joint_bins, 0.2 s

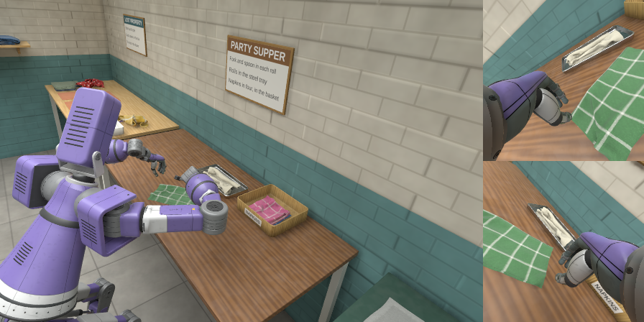R joints 118 55 -88 115 48 -66 63, 582 -172 106, 13 0 -99, 99 10 13, 20, tips 15 29 124, 21 64 125, 4 64 125, -12 64 122. L joints 102 46 -65 107 47 -76 50, 605 153 108, 9 0 -100, -99 12 -8, 20, tips 15 -29 125, 21 -64 126, 4 -64 125, -13 -65 121. Torso joints 341. Base. Camera -384 -887 937, 78 43 -46, 51 -86 7

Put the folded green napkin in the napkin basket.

128 128 128 128 128 128 128 54 128 128 128 128 128 128 128 128 128 128 128 128 128 128 128 128 128 128 128 55 128 128 128 128 128 128 128 128 128 128 128 128 128 129 153 116
